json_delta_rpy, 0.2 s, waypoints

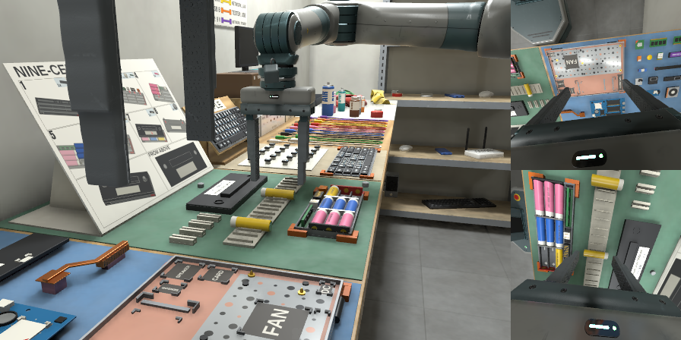R 561 -3 50, 0 0 -100, 100 -4 0, 80. L 530 496 215, 0 0 -100, 0 100 0, 128. Base. Camera 376 781 277, 27 -93 -26, -96 -28 -1

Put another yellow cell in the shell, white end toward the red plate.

{"right": {"position": {"x": -0.2, "y": 1.3, "z": -14.7}, "rotation": {"roll": 0.0, "pitch": 0.1, "yaw": 0.2}}, "left": {"position": {"x": 0.2, "y": 0.5, "z": 0.0}, "rotation": {"roll": 0.1, "pitch": 0.0, "yaw": 0.0}}, "base": {"forward": 0.4, "left": 0.7, "turn_left": 0.0}}
